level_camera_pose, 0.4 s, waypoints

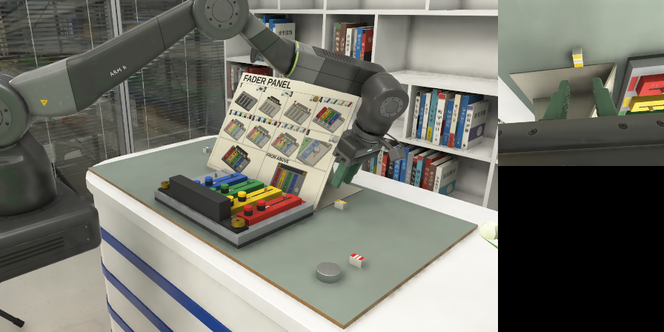R 213 383 954, -27 92 30, -76 -1 -65, 30. Base. Camera 465, 0 34 94, 100 1 0
R553596489473592530424499435030 B500500500

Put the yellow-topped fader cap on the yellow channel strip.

R554609489474592530424500435030
